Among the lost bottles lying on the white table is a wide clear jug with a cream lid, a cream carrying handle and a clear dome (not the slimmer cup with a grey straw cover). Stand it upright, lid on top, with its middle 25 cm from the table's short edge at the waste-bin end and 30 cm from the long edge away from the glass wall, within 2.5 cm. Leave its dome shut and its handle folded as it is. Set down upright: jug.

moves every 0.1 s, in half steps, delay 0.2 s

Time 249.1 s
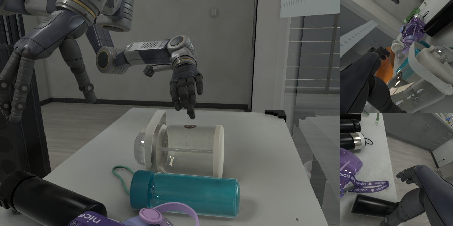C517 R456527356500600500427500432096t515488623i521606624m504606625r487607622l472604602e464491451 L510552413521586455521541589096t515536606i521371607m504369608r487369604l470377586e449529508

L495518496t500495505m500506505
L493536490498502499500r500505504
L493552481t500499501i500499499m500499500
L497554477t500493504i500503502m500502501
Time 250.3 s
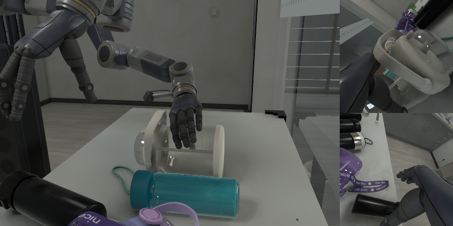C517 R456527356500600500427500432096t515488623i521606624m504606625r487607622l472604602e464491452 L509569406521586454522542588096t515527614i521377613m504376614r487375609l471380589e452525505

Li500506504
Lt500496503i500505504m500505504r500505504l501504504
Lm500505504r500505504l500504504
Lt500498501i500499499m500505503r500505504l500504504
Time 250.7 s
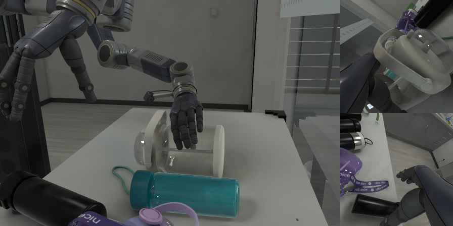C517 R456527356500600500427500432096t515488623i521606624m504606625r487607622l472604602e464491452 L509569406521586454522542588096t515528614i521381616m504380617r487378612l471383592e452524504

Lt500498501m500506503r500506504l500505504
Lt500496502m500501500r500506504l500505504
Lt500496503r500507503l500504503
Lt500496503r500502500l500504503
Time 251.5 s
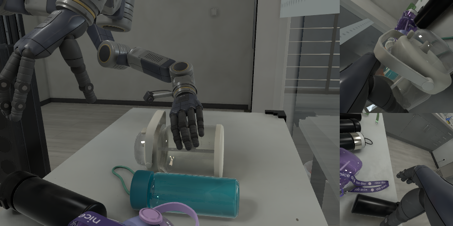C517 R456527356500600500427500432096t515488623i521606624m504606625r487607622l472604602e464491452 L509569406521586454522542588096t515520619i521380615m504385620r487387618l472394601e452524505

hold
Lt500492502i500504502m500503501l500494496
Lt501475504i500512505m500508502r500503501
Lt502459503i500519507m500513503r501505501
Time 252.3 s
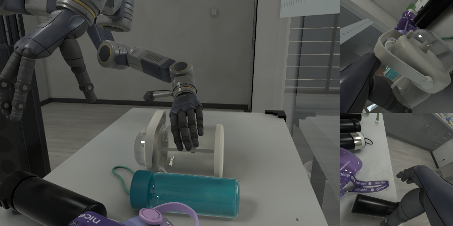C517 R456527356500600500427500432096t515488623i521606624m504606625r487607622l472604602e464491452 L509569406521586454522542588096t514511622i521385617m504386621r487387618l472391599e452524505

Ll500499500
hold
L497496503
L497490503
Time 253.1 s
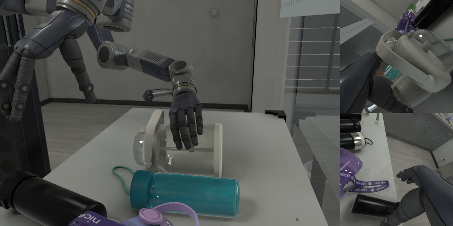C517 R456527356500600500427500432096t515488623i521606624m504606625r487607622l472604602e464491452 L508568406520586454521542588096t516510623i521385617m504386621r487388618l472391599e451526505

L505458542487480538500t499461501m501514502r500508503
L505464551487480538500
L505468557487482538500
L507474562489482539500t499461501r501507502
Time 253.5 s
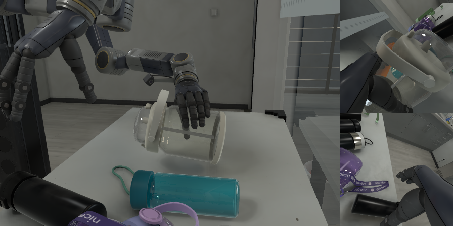C517 R456527356500600500427500432096t515488623i521606624m504606625r487607622l472604602e464491452 L509559412505585448498552585096t516510623i521385617m504386621r487388619l472391599e448531509

L509478568488480541500
L509482572486480540500
L507488576487480538500
L508494578489480539500e479520521
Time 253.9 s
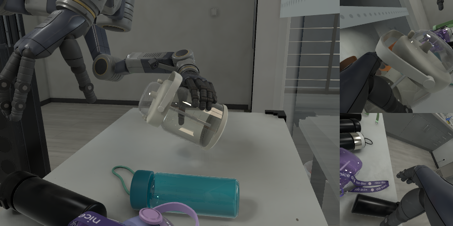C517 R456527356500600500427500432096t515488623i521606624m504606625r487607622l472604602e464491452 L510553426489579440469555578096t515511622i521385618m504386621r487388619l472391599e444537515

L508496578488482541500
L509500577486482540500i499515504
L509504577487480538500
L508510574487480538500
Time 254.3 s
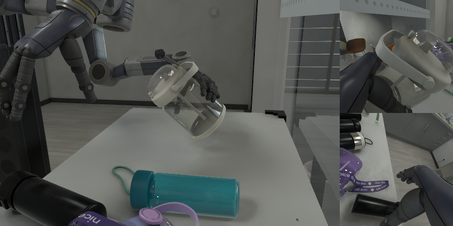C517 R456527356500600500427500432096t515488623i521606624m504606625r487607622l472604602e464491452 L512551442477567430442548566096t514511622i521385618m504386621r487388619l472391599e438543520

L507512571487482538500
L506516569489482539500
L504520563489480539500
L504524554486480540500
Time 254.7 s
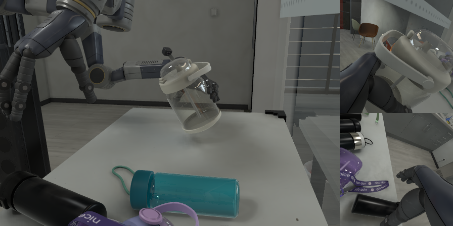C517 R456527356500600500427500432096t515488623i521606624m504606625r487607622l472604602e464491452 L514553458470551420420533551096t514511622i521386617m504386621r487388619l472391599e434547527

L503526547487482538500
L502526538490486531500
L501524527493488521500
L501518518497494512500
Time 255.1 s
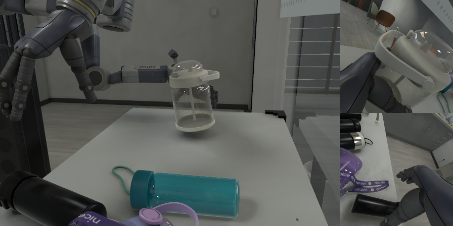C517 R456527356500600500427500432096t515488623i521606624m504606625r487607622l472604602e464491452 L515558470470534411407511535096t514511622i521385617m504386621r487388619l472391599e429549531

L498512510
hold
hold
hold
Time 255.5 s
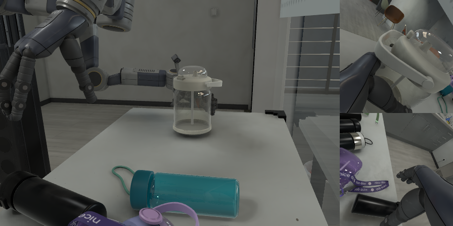C517 R456527356500600500427500432096t515488623i521606624m504606625r487607622l472604602e464491452 L515562474471528408405501530096t514511622i521385617m504386621r487388619l472391599e428550533

hold
Li500515505r500508503
L498498499
hold
Lr501505501
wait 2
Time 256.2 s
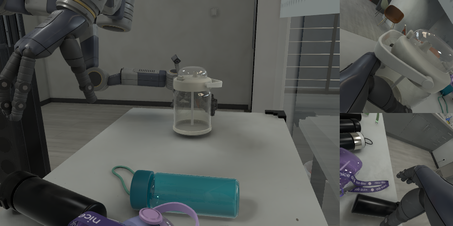C517 R456527356500600500427500432096t515488623i521606624m504606625r487607622l472604602e464491452 L515562474471528408405501530096t514511622i521385617m504386621r487388619l472391599e428550533

L497502501t500462501r501510503
L497506501i500515505r501511503
L497510501
L498512504
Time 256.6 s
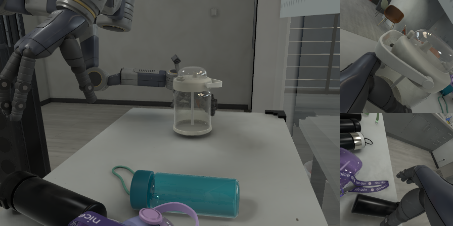C517 R456527356500600500427500432096t515488623i521606624m504606625r487607622l472604602e464491452 L515563474471528408405502530096t514510622i521385617m504386620r487388619l472391599e428550533

L498510504
L499508502
hold
hold
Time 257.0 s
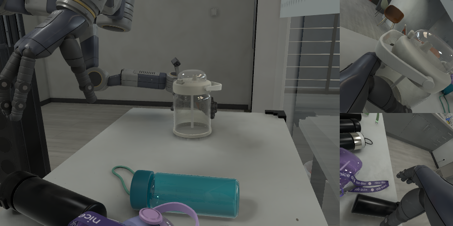C517 R456527356500600500427500432096t515488623i521606624m504606625r487607622l472604602e464491452 L515565474471528408405502530096t514511622i521385617m504386620r488388619l472391599e428550533

hold
Lt499481503i499507503m500507502r500505502
L497506501t499500500i499500500m499500500r499500500
Lt500501499i500499499m500498499r500498499l500499499
Lt499502499i500497498m500497498r500497498l500497498
Lt499503498i500496497m500496497r500496497l500496496
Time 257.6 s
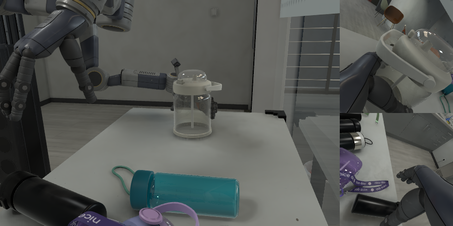C517 R456527356500600500427500432096t515488623i521606624m504606625r487607622l472604602e464491452 L515565474472528408405502530096t516512622i522385617m505386621r488388619l472391599e428550533

Lt499507497i500491493m500492494r500492494l500490491
Lt499514493i500491494r500491494l499490491
Lt499513494i500495497r500493495
Lt498508495i499500501l500499498
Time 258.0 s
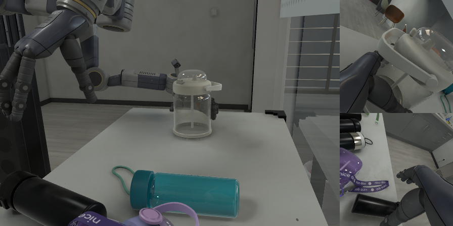C517 R456527356500600500427500432096t515488623i521606624m504606625r487607622l472604602e464491452 L515566474471528408405502530096t515516620i522379613m505381617r488382615l472385594e428550533

Lt500504497i499503503
L501498507t501507493i500496497m499493495r500493494l499496495
L503494517l499495495
L505488533
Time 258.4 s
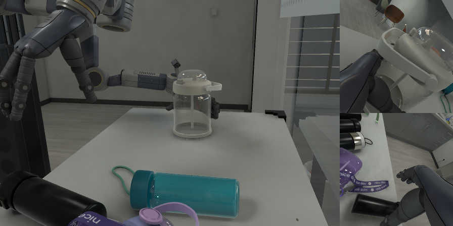C517 R456527356500600500427500432096t515488623i521606624m504606625r487607622l472604602e464491452 L515566474471528408405502530096t514529614i521375611m505376614r488376610l471381591e428550533

L509482552t500502497m500499498l499496496
L508474570
L501466580
L489460581
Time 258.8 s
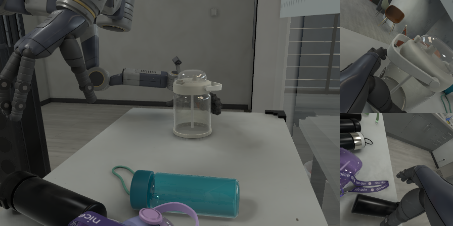C517 R456527356500600500427500432096t515488623i521606624m504606625r487607622l472604602e464491452 L517564481471528408405502530096t515536607i521370607m504370609r488369604l470376585e429550534

L477452573
L472452557
L472460542e492502503
L479474526e496500498
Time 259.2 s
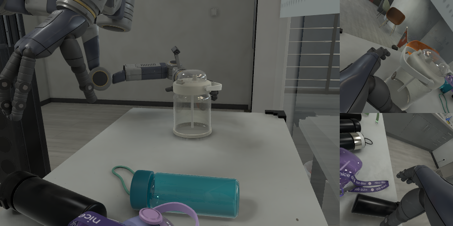C517 R456527356500600500427500432096t515488623i521606624m504606625r487607622l472604602e464491452 L515555498472528408405502530096t515536606i521370607m504370608r488369604l470376585e430551537

hold
L497498501
hold
hold
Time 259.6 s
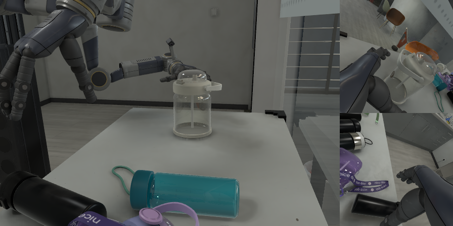C517 R456527356500600500427500432096t515488623i521606624m504606625r487607622l472604602e464491452 L511549504472528408405501530096t515536606i521370607m504370608r488369604l470376585e428551538

hold
hold
hold
hold
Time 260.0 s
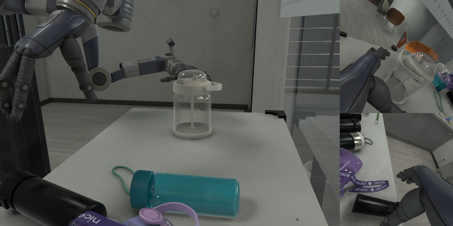C517 R456527356500600500427500432096t515488623i521606624m504606625r487607622l472604602e464491452 L511549504471528408405501530096t515536606i521370607m504370608r488369604l470376585e428551538

hold
hold
hold
hold
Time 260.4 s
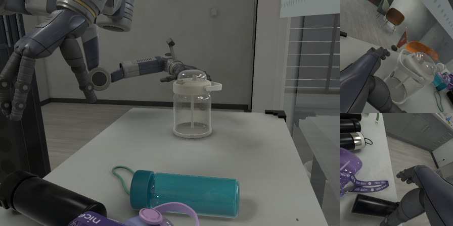C517 R456527356500600500427500432096t515488623i521606624m504606625r487607622l472604602e464491452 L511549504471528408405502530096t515536606i521370607m504370608r488369604l470376585e428551538

done
